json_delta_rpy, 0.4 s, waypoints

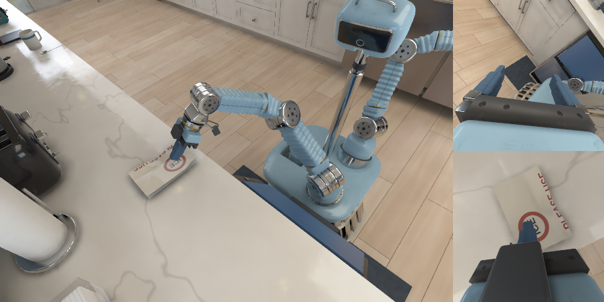R -292 -626 965, -19 -57 -80, -95 31 0, 0. L 381 294 964, 35 -73 -59, -74 -60 30, 94. Camera 224 -837 1591, -49 41 -76, 71 70 -8

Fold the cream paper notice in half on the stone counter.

{"right": {"position": {"x": -45.2, "y": 23.9, "z": 1.3}, "rotation": {"roll": -2.2, "pitch": 0.7, "yaw": 2.4}}, "left": {"position": {"x": 0.4, "y": -0.2, "z": -0.1}, "rotation": {"roll": 0.1, "pitch": 0.1, "yaw": 0.0}}}
